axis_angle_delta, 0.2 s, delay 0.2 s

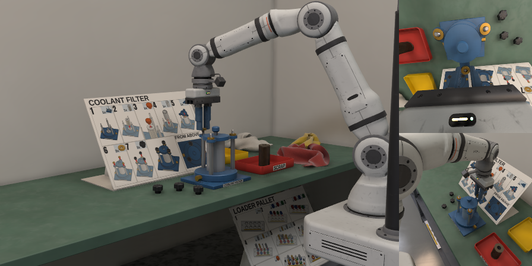R 557 186 170, 0 0 -100, 0 100 0, 21. Camera -603 1277 401, 72 -67 -16, -68 -73 -1

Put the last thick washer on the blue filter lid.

position: 0.0 0.0 -1.0; gripper: 1.5
